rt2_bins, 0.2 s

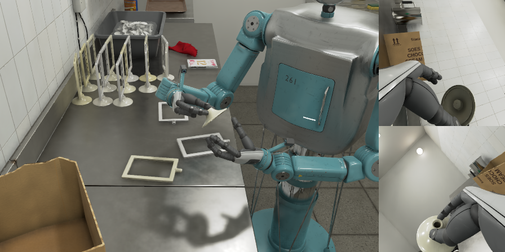R 481 -102 259, -26 96 0, 96 26 13, 11, tips 15 28 124, 15 64 125, 6 45 63. L 472 -44 215, 13 -77 63, -99 -14 3, 96, tips 15 12 123, 21 -106 124, 4 -106 125. Camera 1168 500 767, -61 -60 -52, -70 71 1

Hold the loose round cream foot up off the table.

0 128 128 128 128 128 128 255 128 128 128 128 128 128 128 128 128 128 123 133 128 128 126 0 128 128 128 128 128 128 128 128 128
